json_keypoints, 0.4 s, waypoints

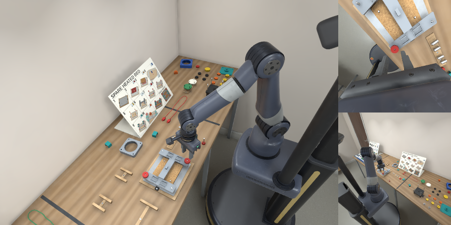R 356 258 935, 1 0 -100, 94 -35 1, 37. Base. Camera 110 768 1753, 39 -60 -70, -87 -49 -6
{"arm": {"points": [355.1, 257.4, 1055.1, 329.5, 267.5, 934.9, 382.8, 247.8, 935.3]}, "base": [0.0, 0.0, 0.000]}

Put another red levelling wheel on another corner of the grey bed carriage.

{"arm": {"points": [354.8, 258.0, 1054.5, 329.2, 268.1, 934.3, 382.5, 248.3, 934.7]}, "base": [2.2, -9.2, 0.000]}
